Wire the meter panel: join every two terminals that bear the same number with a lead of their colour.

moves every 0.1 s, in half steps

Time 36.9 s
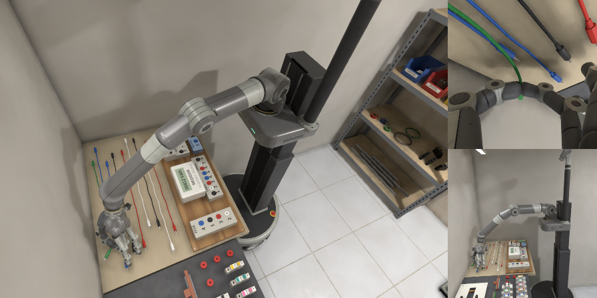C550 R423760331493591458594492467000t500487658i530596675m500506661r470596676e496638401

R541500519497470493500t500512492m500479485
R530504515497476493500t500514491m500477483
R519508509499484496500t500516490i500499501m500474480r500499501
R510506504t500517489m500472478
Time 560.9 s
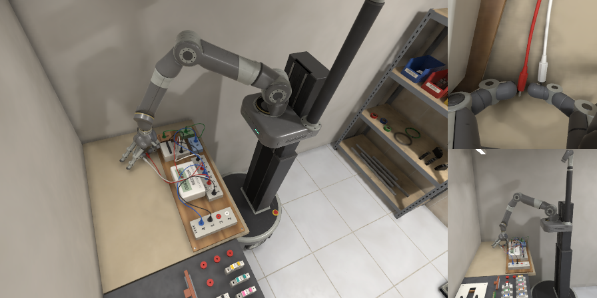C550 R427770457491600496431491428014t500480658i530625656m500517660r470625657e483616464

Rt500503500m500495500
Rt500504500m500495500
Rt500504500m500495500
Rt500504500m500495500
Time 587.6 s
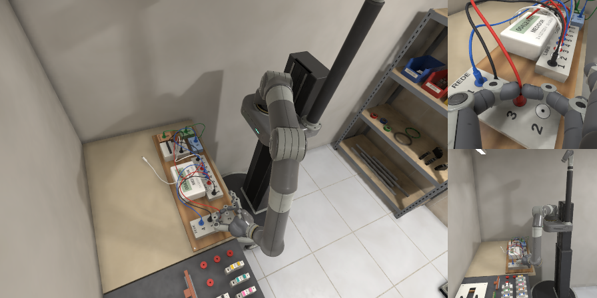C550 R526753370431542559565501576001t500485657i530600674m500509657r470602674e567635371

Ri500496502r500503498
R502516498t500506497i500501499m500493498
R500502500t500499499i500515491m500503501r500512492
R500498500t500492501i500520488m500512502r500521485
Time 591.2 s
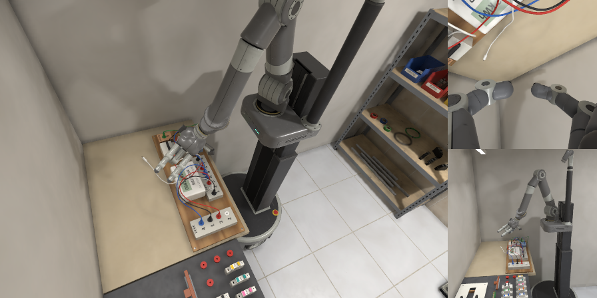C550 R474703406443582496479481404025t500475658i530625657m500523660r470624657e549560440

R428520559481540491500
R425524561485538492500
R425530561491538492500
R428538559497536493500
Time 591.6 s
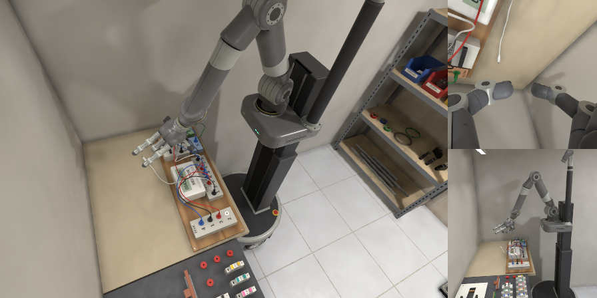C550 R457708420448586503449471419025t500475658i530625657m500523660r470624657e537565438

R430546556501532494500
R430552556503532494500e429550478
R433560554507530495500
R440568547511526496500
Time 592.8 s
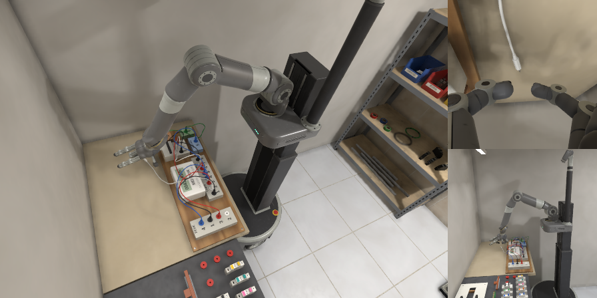C550 R427756445463587532417485447025t500475658i530625657m500523660r470624657e498608424

hold
hold
R498518500
R498532500
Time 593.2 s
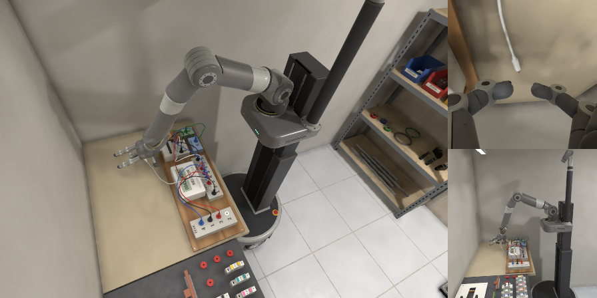C550 R427757445463587532417484447025t500475658i530625657m500523660r470624657e498609423

R500522500
hold
hold
hold
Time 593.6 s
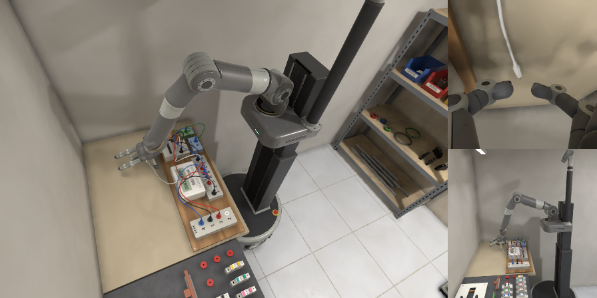C550 R427760445463587532417484447025t500475658i530625657m500523660r470624657e497612421

R497516504500506500500
R497530508498512500500e479526515
R499534508498510500500
R499530506
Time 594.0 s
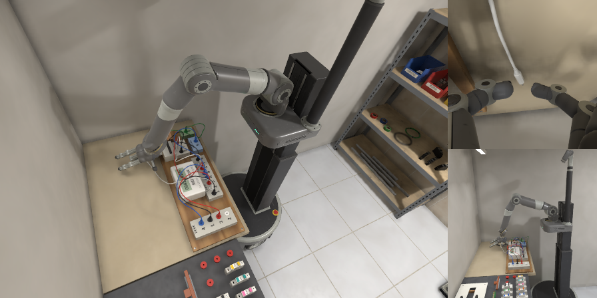C550 R426765447465587534414484452025t500475658i530625657m500523660r470624657e494616423

R502524502
R500516498
R500508500
hold
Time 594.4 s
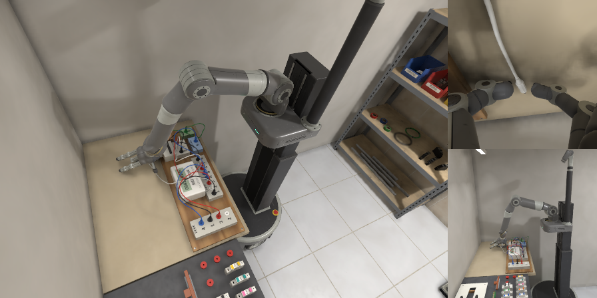C550 R427769447465587534414484452024t500475658i530625657m500523660r470624657e494619422

R500504500
hold
Rt500504501m500496500
Rt500505501m500495500
Rm500495500
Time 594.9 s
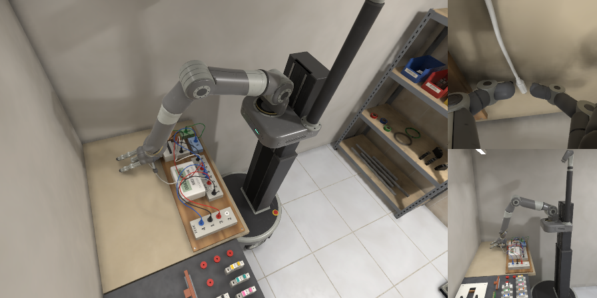C550 R427769447465587534414484452018t500478657i530625657m500520660r470624657e494620422

Rt500503501m500495500
Rt500503500m500495500
Rm500495500
Rt500503500m500495500
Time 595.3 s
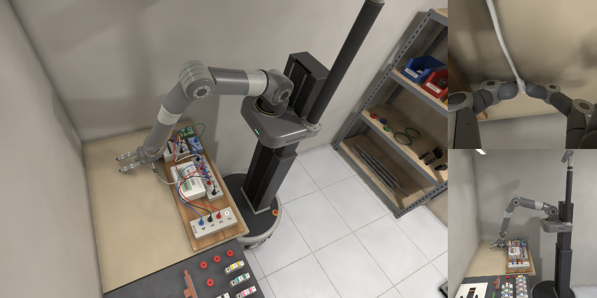C550 R427769447465587534414484452009t500482657i530625657m500514660r470624657e494620422

Rt500503501m500495500
Rt500500501m500499500
Rt500501499i500499501m500496497r500499501
Ri500496504m500494496r500496503
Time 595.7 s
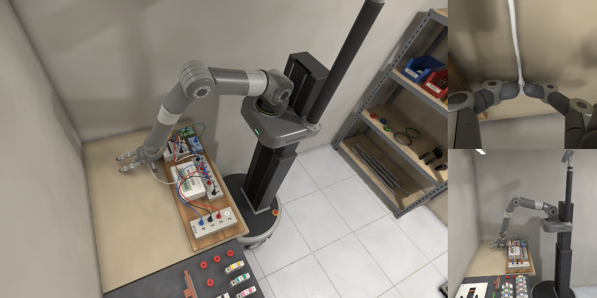C550 R427769447465587534414484452005t500484658i530625657m500512661r470624657e494620422

Rt500503498i500494505m500493496r500495505
Rt500504498i500494505m500493497r500494505
Rt500505498i500494505m500492496r500492506
Ri500493505m500491496r500492506
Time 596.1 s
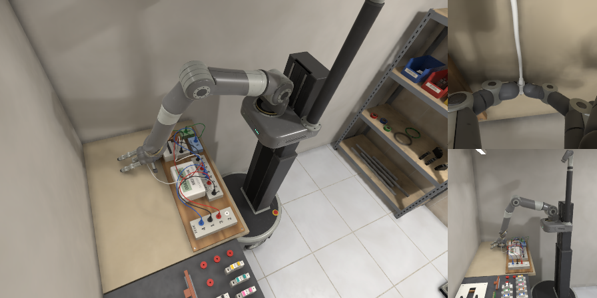C550 R427769447465587534414484452005t500483657i530618663m500511660r470617664e494620422

Rt500506497r500494505
Ri500496503m500490495r500494504
Ri500494504m500489494
R500500500
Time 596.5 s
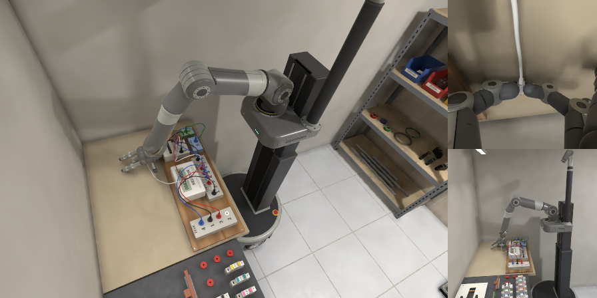C550 R427769447465587534414484452004t500483658i530611668m500511660r470608670e494620422

R500496500t500507496i500495503m500488493r500496502
R500490500i500495503m500488494r500494503
R500486502t500505497i500494504m500492496r500493504
R500482502t500504498i500494503m500494497r500493504
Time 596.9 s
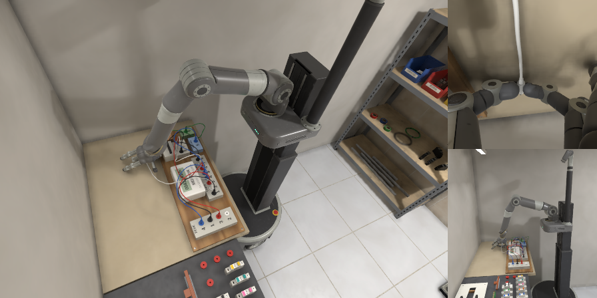C550 R427767447465587534414484452004t500483658i530604672m500511660r470602673e494618422

R500480500r500494503
R500480498
R500488500i500496502r500497501
hold
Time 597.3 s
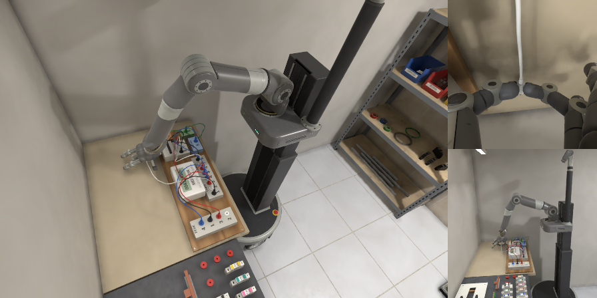C550 R427764447465587534414484452004t500483658i530599674m500511660r470596676e495615423

hold
hold
R502478500t500505497m500492496
R502452498t500508496i500500499m500488493r500502499
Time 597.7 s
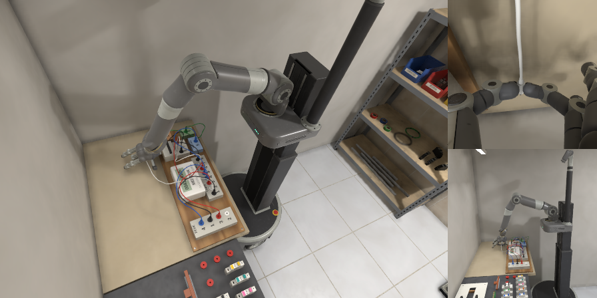C550 R427762447465587534414484452004t500483658i530597676m500511660r470595676e495613424

R505432497t500509495m500486492r500501500
R511418496502498500500i500499500m500487492
R516408490502492498500m500485492r500499500
R523402483504484499500t500511494m500483490e546416530
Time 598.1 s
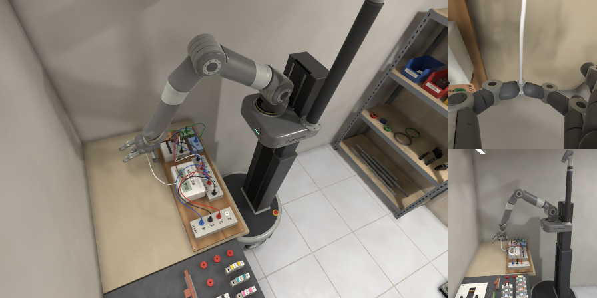C550 R429744445464587533415484449004t500484658i530596676m500511661r470596676e502598428

R531404483506472499500t500513492m500480487r500499500
R538412478506464499500t500514491m500478485
R543420474509460497500t500516490m500475483
R547426471509456497500m500475482
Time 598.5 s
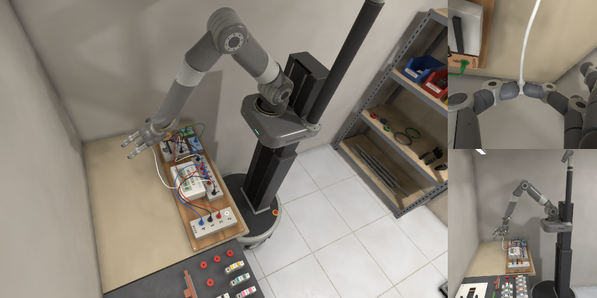C550 R437724440456586527432488428004t500484658i530595676m500511661r470595676e517580432

R552434468509452497500t500518489m500473481
R556442466509450495500
R558450465509448493500t500518488m500472480
R561456463509446491500
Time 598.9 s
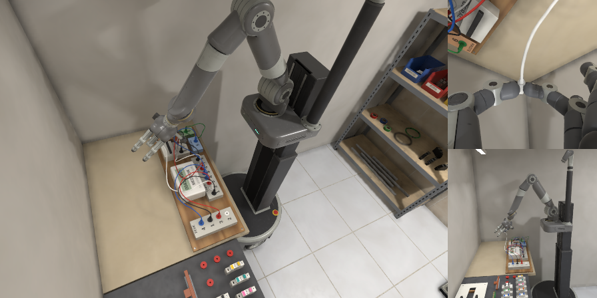C550 R449710432451586514465495407004t500484658i530595676m500511661r470595676e533567438

R561462463509446491500
R561466461509446491500
R554474464512450490500
R548480467512456490500
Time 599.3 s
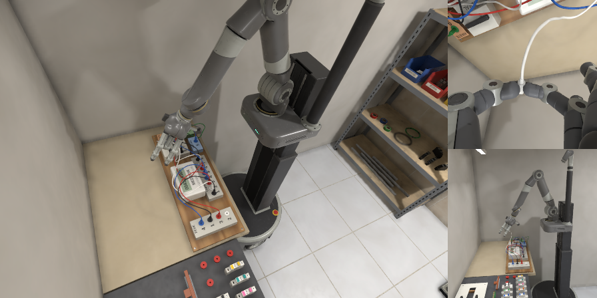C550 R463702424453588501505504400004t500484658i530595676m500511661r470595676e544559448

R546486469510458489500
R546488469510458487500
R546488469512458488500
R548490465514456488500
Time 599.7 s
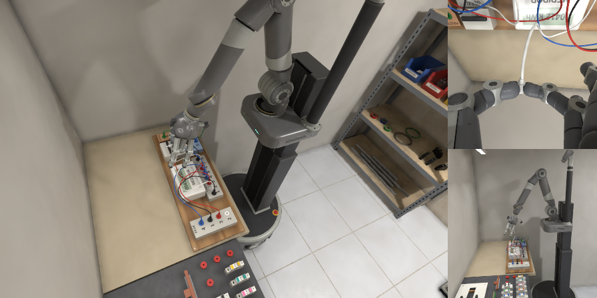C550 R473699417461592495538511408004t500484658i530595676m500511661r470595676e549557455

R553494460518452487500
R558494457521448485500
R560496455523446483500
R562500455527446484500
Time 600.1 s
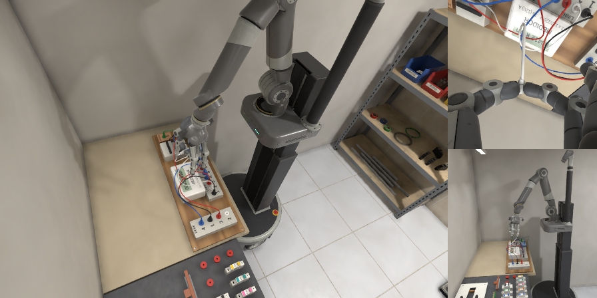C550 R486697408472596497572519433004t500484658i530595676m500511661r470595676e551556456

R562504453531446485500
R563508451534448487500
R563512451536450488500
R562514453538450490500
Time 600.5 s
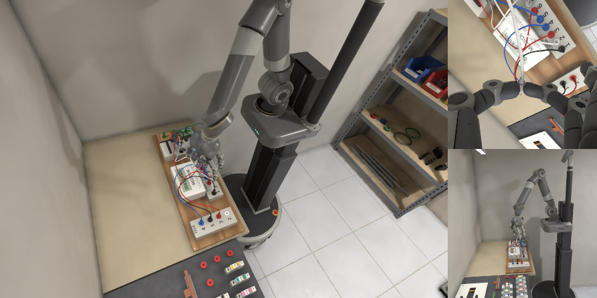C550 R500699398480597513594523474004t500484658i530595676m500511661r470595676e545559449

R560518455540450492500e452534434
R560524455543452497500
R560530457545454499500
R562536457544456501500
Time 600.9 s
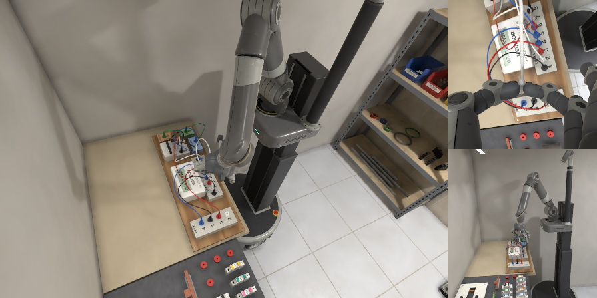C550 R512703390476591532597521513004t500484658i530595676m500511661r470595676e536568430

R559540461546456505500
R556548464547458510500
R554556464547460512500
R550562467544462515500
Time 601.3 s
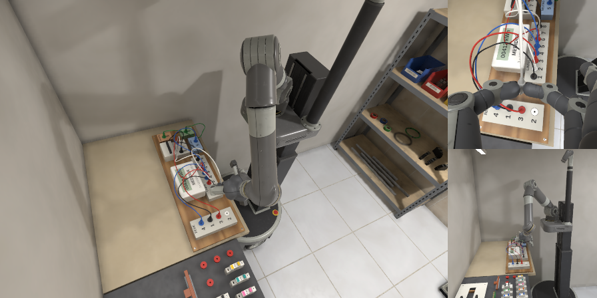C550 R526714380455571554583512554004t500484658i530595676m500511661r470595676e540587402

R545570473542466519500
R540580478536470518500
R533590481528476515500
R525590486518484511500
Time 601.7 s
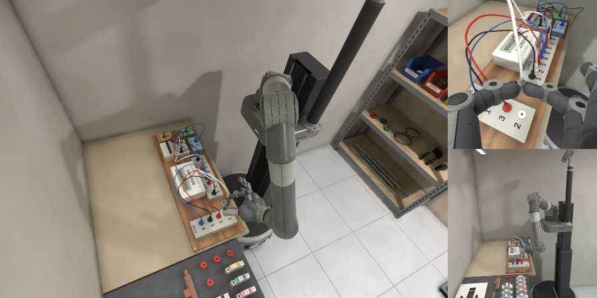C550 R534731375434548558567503574004t500484658i530595676m500511661r470595676e556613379

R515584492t500516489i500499501m500474482r500499501
R507570497500498500500t500518488m500472480e501566480
R502552500
R500534500m500472479
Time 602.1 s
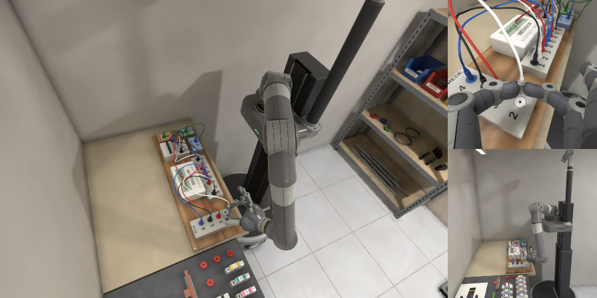C550 R537746374431544558565501576004t500484658i530595676m500511661r470595677e560629373

R500514500t500517489m500473481
Rt500514491i500497501m500478485r500497501
Rt500510493i500496501m500483489r500496501
R500500500t500509494i500497501m500485491r500497501
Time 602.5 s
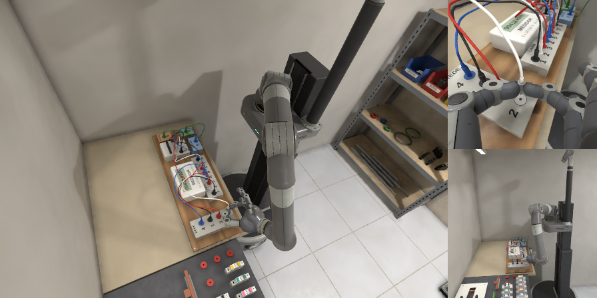C550 R537749373431545558565502576004t500484658i530593677m500511661r470593677e560630373

Ri500501500r500501500
Ri500502499r500502499
hold
hold
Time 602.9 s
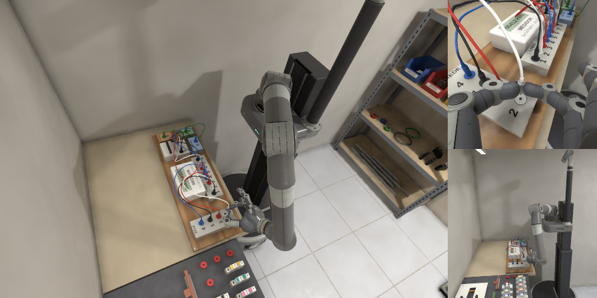C550 R537749373432545557565502576004t500484658i530592677m500511661r470592677e560630373

Ri500502499r500502499
R500502500
R502510498
R505516497
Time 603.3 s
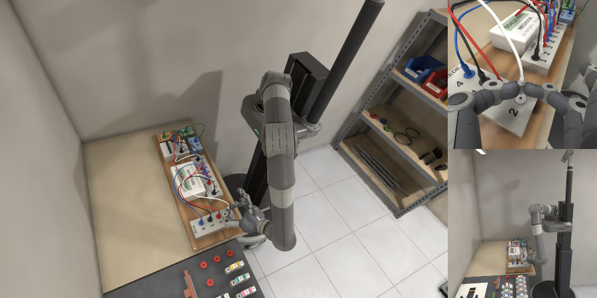C550 R537749373432545557565502576004t500484658i530594676m500511661r470594676e560631373

R503514496
R500508500
R498504502
R498504502
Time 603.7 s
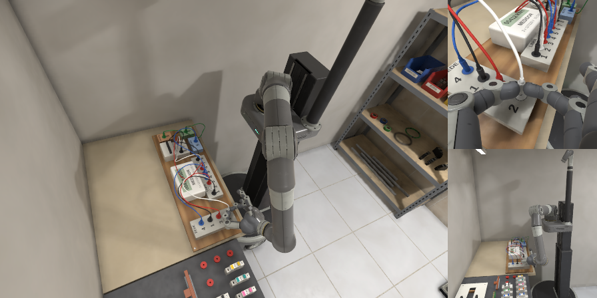C550 R537752373432545557565501576004t500484658i530594676m500511661r470594676e561633372

hold
R500502502
R500502502
R500502502
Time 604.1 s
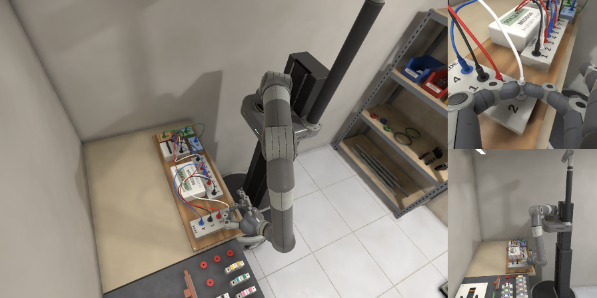C550 R537753373432545557565501576004t500484658i530594676m500511661r470594676e561634372

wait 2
R500500500
R500502500
hold
R500502500
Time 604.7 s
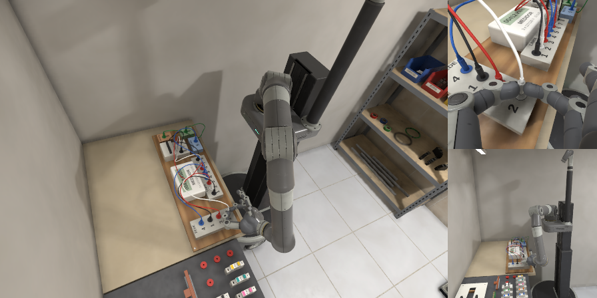C550 R537753373432545557565501576004t500484658i530594676m500511661r470594676e561634372

R500502500
R500502500
R500504500t500510494m500482489
Rt500512492m500480487
R498504500t500514491m500477485
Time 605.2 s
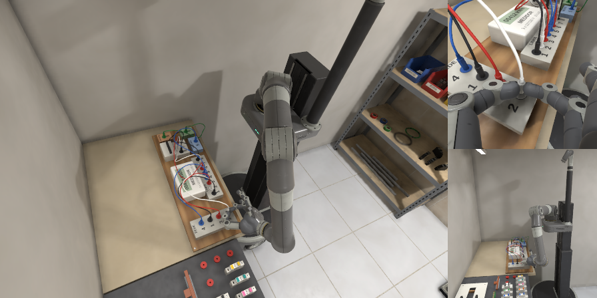C550 R537754373432545557565502576004t500484658i530594676m500511661r470594676e561635372

Rt500515490m500475483
R500504500t500517488m500473480
R500504500t500518488m500472479
R500504500
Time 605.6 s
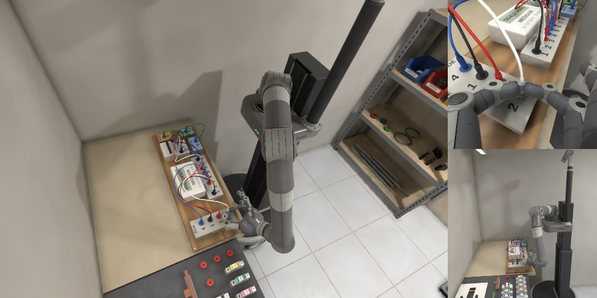C550 R537754373432545558565501576004t500484658i530594676m500511661r470594676e561635372

R500504500
hold
hold
Rt500509495m500484491
R498498502t500499500m500499500
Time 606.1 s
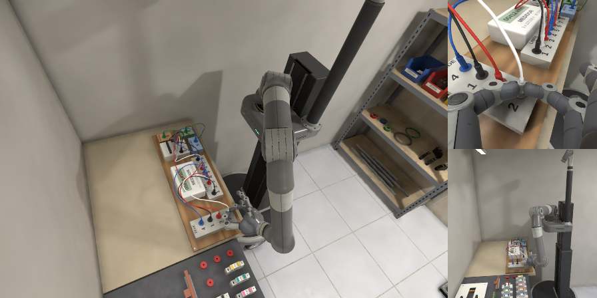C550 R537755373432545557565502576004t500484659i530594676m500511661r470594676e561636372

R495492503502500500500t500498500m500501500
R493486505504500503500t500497500m500503500
R495484507504500503500t500496500m500505500
R495486507504498501500t500493500i500509496m500508500r500509496
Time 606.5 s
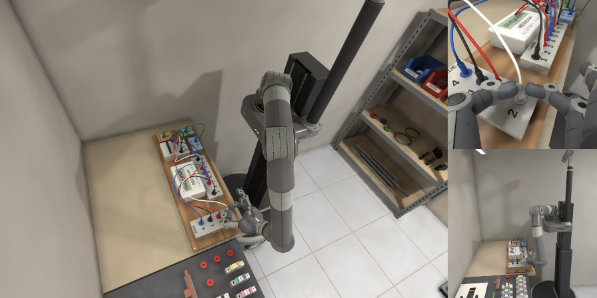C550 R536752374431543558565500576011t500481659i530594676m500515661r470594676e561634372

R495490503t500496499i500519490m500506499r500519489
Rt500499499i500520488r500520489
Ri500516489m500501499r500519487
Rt500501500i500513490r500512491
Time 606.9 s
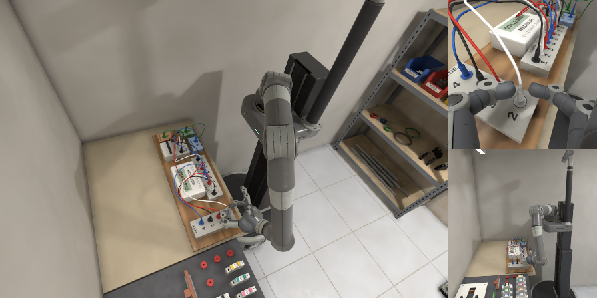C550 R535751374431542558564500577018t500478657i530617663m500519660r470618663e561633372

Ri500509493
Rr500503497
Rt500504500i500503498m500496500r500506495
Rt500505500m500495500
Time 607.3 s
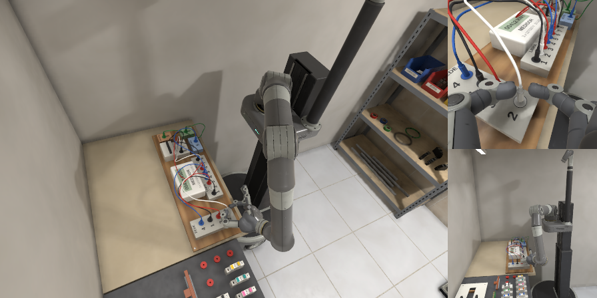C550 R535751374431542558564500577014t500480658i530625657m500517660r470620661e561633372

Rm500495500
Rt500504500m500495500
Rt500503500m500495500
Rt500504500m500495500
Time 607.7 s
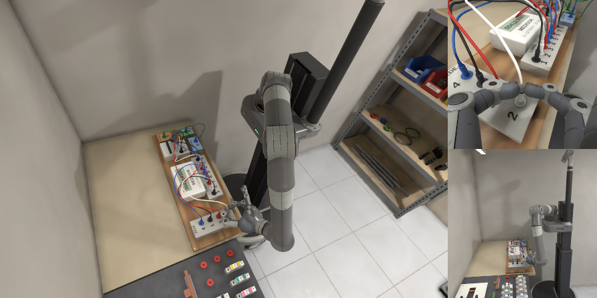C550 R535751374431542558564500577004t500484658i530623658m500511660r470624658e561633372

Rt500504500m500495500
Rt500501499i500501499m500497498r500501499
Rt500505497i500498501m500491495r500498502
Rt500508495i500494505m500487492r500494505
